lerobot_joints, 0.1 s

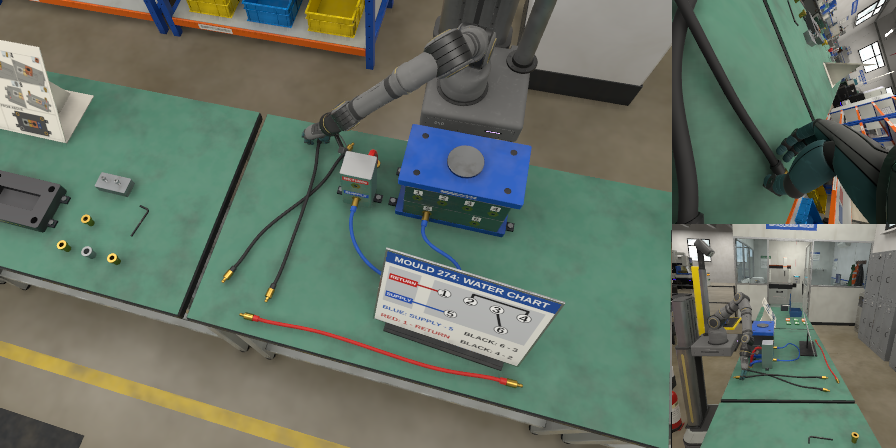R joints 9 45 -45 110 -10 17 46, 293 -384 15, -28 1 -96, 13 -99 -5, 29, tips 12 18 105, 18 60 105, 3 60 106. Torso joints 582. Base. Camera 1066 -46 1268, -38 -16 -91, -25 97 -7
{"j1.pos": 9.2, "j2.pos": 45.5, "j3.pos": -44.9, "j4.pos": 109.9, "j5.pos": -9.8, "j6.pos": 16.7, "j7.pos": 46.3, "grip.pos": 36, "thumb_x.pos": 12.3, "thumb_y.pos": 18.4, "thumb_z.pos": 104.5, "index_x.pos": 17.6, "index_y.pos": 60.3, "index_z.pos": 105.3, "middle_x.pos": 3.1, "middle_y.pos": 60.1, "middle_z.pos": 105.7, "t1.pos": 581.7, "forward.pos": 0.0, "left.pos": 0.0, "turn_left.pos": 0.0}

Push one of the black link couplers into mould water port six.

{"j1.pos": 9.1, "j2.pos": 45.7, "j3.pos": -44.8, "j4.pos": 110.0, "j5.pos": -9.7, "j6.pos": 16.6, "j7.pos": 46.5, "grip.pos": 22, "thumb_x.pos": 12.4, "thumb_y.pos": 24.6, "thumb_z.pos": 104.5, "index_x.pos": 17.7, "index_y.pos": 55.3, "index_z.pos": 105.3, "middle_x.pos": 3.0, "middle_y.pos": 54.2, "middle_z.pos": 104.7, "t1.pos": 581.4, "forward.pos": 0.0, "left.pos": 0.0, "turn_left.pos": 0.0}
